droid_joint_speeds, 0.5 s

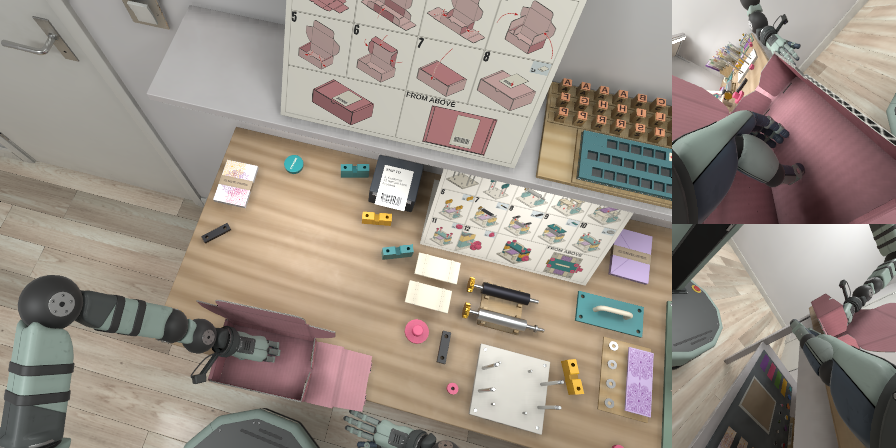R joints 95 61 17 93 -14 -42 -144, 340 -294 711, 11 27 -96, -9 96 26, 24, tips 47 88 62, 23 121 81, 4 129 86, -15 121 82. L joints 109 21 32 115 0 6 -86, 399 31 794, 1 0 -100, -23 97 -1, 41, tips 10 -16 103, 17 -69 105, 3 -70 105, -10 -72 102. Torso joints 706. Base. Camera 363 -197 1980, 33 14 -94, 35 -94 -1

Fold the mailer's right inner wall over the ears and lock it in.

[0.35, -0.03, -0.07, 0.05, 0.16, -0.16, 0.16, 0.69, 0.000, 0.000, 0.000, 0.000, 0.000, 0.000, 0.000, 0.000, 0.000, 0.000, 0.000, 0.000, 0.00, 0.00, 0.00, 0.00, 0.00, 0.00, 0.00, 0.39, 0.000, 0.000, 0.000, 0.000, 0.000, 0.000, 0.000, 0.000, 0.000, 0.000, 0.000, 0.000, 0.000, 0.000, 0.000, 0.000]
